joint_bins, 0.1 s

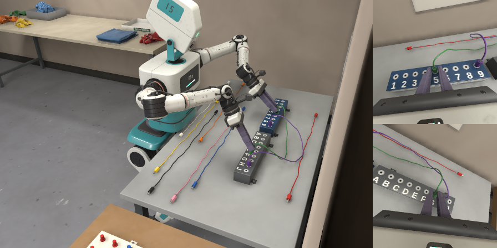R joints 121 50 -112 116 78 -72 51, 534 -225 112, 52 -3 -85, 23 -95 18, 13. L joints 107 56 -111 129 46 -69 85, 535 215 73, 73 1 -69, 0 -100 -1, 23. Torso joints 252. Base. Camera 817 -1352 923, -39 76 -52, 89 45 -2

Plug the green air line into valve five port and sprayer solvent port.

126 133 127 136 115 131 145 14 128 128 128 128 128 128 128 45 128 128 128 128
